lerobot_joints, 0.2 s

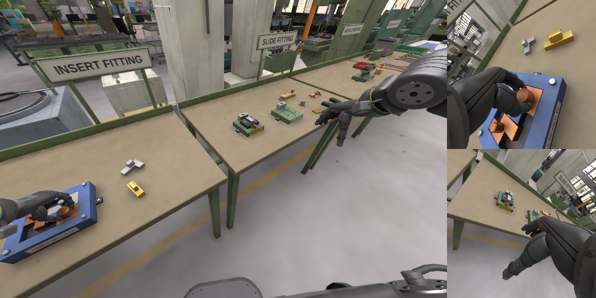R joints 10 108 5 122 92 -62 37, 441 -358 239, 0 0 -100, 100 0 0, 81, tips 13 -10 103, 18 89 104, 3 90 105, -11 90 102, -24 88 86. L joints 112 111 -118 119 81 -49 -1, 384 450 54, 1 -3 -100, -98 18 -2, 24, tips 13 -21 104, 20 -58 105, 5 -57 105, -8 -36 47, -18 -35 43. Torso joints 682. Base. Camera 133 -9 506, 71 -9 -70, -12 -99 0
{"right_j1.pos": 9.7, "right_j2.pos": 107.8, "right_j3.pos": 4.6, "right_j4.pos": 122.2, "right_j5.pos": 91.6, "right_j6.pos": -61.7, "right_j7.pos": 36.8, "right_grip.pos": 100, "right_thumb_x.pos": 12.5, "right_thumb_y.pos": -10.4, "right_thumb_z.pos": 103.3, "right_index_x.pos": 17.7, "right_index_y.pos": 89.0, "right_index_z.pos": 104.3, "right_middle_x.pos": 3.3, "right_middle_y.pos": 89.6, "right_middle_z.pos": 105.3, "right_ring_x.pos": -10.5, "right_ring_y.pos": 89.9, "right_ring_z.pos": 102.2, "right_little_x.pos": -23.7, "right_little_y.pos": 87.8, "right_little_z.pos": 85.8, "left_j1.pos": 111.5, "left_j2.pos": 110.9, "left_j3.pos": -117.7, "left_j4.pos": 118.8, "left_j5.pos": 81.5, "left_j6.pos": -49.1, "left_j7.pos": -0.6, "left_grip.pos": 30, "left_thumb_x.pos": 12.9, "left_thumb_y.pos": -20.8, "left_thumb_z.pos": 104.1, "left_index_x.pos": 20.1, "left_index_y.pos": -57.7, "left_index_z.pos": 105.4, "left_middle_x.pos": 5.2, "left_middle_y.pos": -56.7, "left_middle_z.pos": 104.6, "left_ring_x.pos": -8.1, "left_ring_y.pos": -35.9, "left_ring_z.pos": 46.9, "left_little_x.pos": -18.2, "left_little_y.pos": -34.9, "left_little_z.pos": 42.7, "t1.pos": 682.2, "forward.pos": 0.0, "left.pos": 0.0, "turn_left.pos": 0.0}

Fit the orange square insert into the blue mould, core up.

{"right_j1.pos": 9.7, "right_j2.pos": 107.8, "right_j3.pos": 4.6, "right_j4.pos": 122.2, "right_j5.pos": 91.6, "right_j6.pos": -61.7, "right_j7.pos": 36.8, "right_grip.pos": 100, "right_thumb_x.pos": 12.5, "right_thumb_y.pos": -10.3, "right_thumb_z.pos": 103.3, "right_index_x.pos": 17.8, "right_index_y.pos": 89.0, "right_index_z.pos": 104.3, "right_middle_x.pos": 3.3, "right_middle_y.pos": 89.6, "right_middle_z.pos": 105.3, "right_ring_x.pos": -10.6, "right_ring_y.pos": 89.9, "right_ring_z.pos": 102.2, "right_little_x.pos": -23.7, "right_little_y.pos": 87.8, "right_little_z.pos": 85.8, "left_j1.pos": 111.5, "left_j2.pos": 110.9, "left_j3.pos": -117.2, "left_j4.pos": 119.0, "left_j5.pos": 81.6, "left_j6.pos": -49.5, "left_j7.pos": -0.4, "left_grip.pos": 14, "left_thumb_x.pos": 12.9, "left_thumb_y.pos": -19.9, "left_thumb_z.pos": 104.1, "left_index_x.pos": 20.1, "left_index_y.pos": -58.7, "left_index_z.pos": 105.4, "left_middle_x.pos": 5.2, "left_middle_y.pos": -57.7, "left_middle_z.pos": 104.6, "left_ring_x.pos": -8.1, "left_ring_y.pos": -36.0, "left_ring_z.pos": 46.7, "left_little_x.pos": -17.7, "left_little_y.pos": -34.1, "left_little_z.pos": 43.3, "t1.pos": 682.2, "forward.pos": -0.1, "left.pos": -0.1, "turn_left.pos": 0.0}
